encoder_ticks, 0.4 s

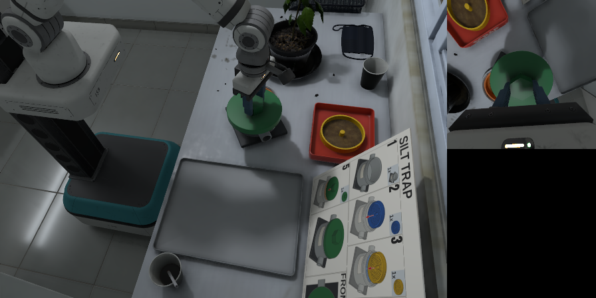R joints 7 40 90 0 50 -163, 650 -70 167, 0 0 -100, -40 -92 1, 44. Torso joints 487. Base. Camera 745 -618 819, -19 51 -84, 97 21 -9
2123,2505,3070,2044,2618,196,44,487,0,0,2048

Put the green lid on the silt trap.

2049,2501,3102,2044,2593,165,34,487,0,0,2048
